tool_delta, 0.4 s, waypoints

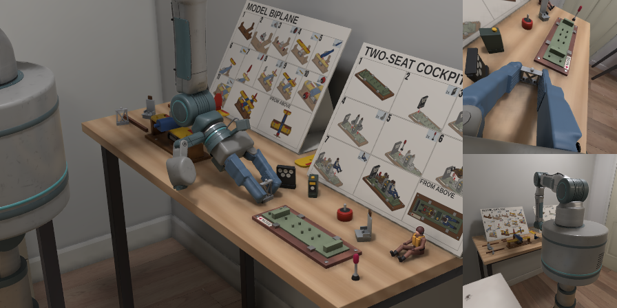R 33 703 1434, 56 58 -59, -73 0 -69, 32. Base. Camera 726, -2 39 92, 100 4 0

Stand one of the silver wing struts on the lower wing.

R501500499500500500494 B500500500
